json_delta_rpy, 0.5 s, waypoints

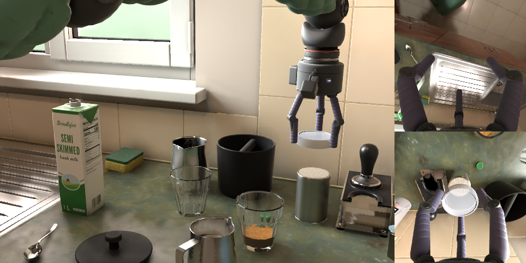R 347 -817 169, 0 1 -100, 25 97 0, 72. L 493 -45 227, 0 0 -100, 0 100 0, 102. Camera -358 -283 435, 89 -36 -28, -38 -93 0

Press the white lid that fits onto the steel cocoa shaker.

{"right": {"position": {"x": -0.1, "y": -3.4, "z": -3.1}, "rotation": {"roll": -0.3, "pitch": 0.0, "yaw": 0.0}, "grip": 0.61}, "left": {"position": {"x": -0.1, "y": 0.6, "z": 0.1}, "rotation": {"roll": -0.1, "pitch": 0.0, "yaw": 0.0}}}
